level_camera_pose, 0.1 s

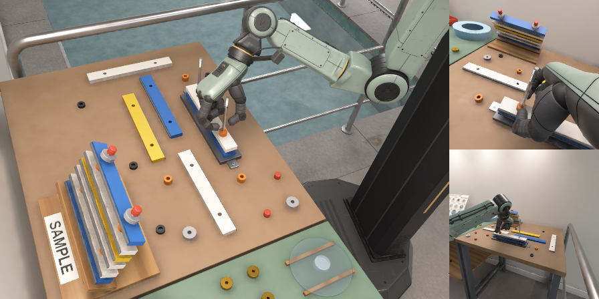R 63 748 722, 16 93 -34, -90 0 -44, 13, tips 23 32 128, 24 76 131, 8 53 78, -13 51 69. Base. Camera 812, 7 75 66, 100 -9 0
R516687431516593466410500456013t500500500i500500500m500500500r500500500 B500500500

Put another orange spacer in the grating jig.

R513676436516593467411500455018t500498500i499506499m500499509r500498508
